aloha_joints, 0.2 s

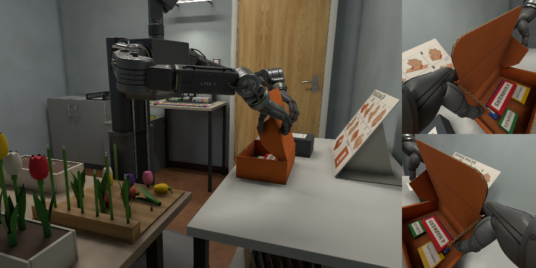R joints 78 48 -84 89 98 -43 9, 584 -128 219, -15 36 -92, 86 51 6, 53, tips 14 7 105, 18 72 105, 4 72 105, -10 72 102, -23 73 92. L joints 61 42 -63 101 65 -54 41, 565 74 219, -8 -39 -92, -94 34 -6, 53, tips 15 -7 105, 17 -73 105, 3 -72 106, -10 -72 102, -23 -74 92. Torso joints 728. Base. Camera 819 -1019 413, -47 85 -23, 88 48 0
[1.068, 0.735, -1.107, 1.761, 1.128, -0.945, 0.710, 0.66, 0.015, -0.007, 0.105, 0.017, -0.073, 0.105, 0.003, -0.072, 0.106, -0.010, -0.072, 0.102, -0.023, -0.074, 0.092, 1.355, 0.836, -1.467, 1.549, 1.719, -0.749, 0.157, 0.65, 0.014, 0.007, 0.105, 0.018, 0.072, 0.105, 0.004, 0.072, 0.105, -0.010, 0.072, 0.102, -0.023, 0.073, 0.092, 0.728, 0.000, 0.000, 0.000]

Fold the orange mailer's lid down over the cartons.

[0.988, 0.774, -1.144, 1.890, 0.870, -0.856, 0.732, 0.57, 0.014, -0.012, 0.104, 0.017, -0.068, 0.105, 0.003, -0.069, 0.105, -0.010, -0.066, 0.102, -0.023, -0.068, 0.092, 1.295, 0.913, -1.502, 1.705, 1.519, -0.564, 0.153, 0.63, 0.014, 0.009, 0.104, 0.018, 0.072, 0.105, 0.003, 0.073, 0.105, -0.010, 0.072, 0.102, -0.023, 0.073, 0.092, 0.728, 0.000, 0.000, 0.000]
